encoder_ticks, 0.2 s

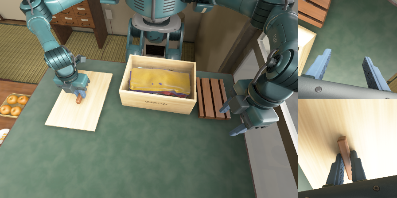R joints 79 49 -82 92 -97 91 43, 498 -263 768, 0 -1 -100, 1 100 -1, 14. L joints 104 29 -95 47 -78 96 -56, 616 270 926, 3 -9 -100, 97 26 1, 61. Torso joints 238. Base. Camera 828 56 1342, -52 -5 -85, -12 99 2
2951,2607,1120,3100,944,3083,2539,14,3233,2379,965,2583,1165,3143,1409,61,238,0,0,2048

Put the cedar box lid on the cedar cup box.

2956,2607,1121,3102,945,3090,2543,0,3233,2380,965,2585,1165,3143,1410,61,238,0,0,2048
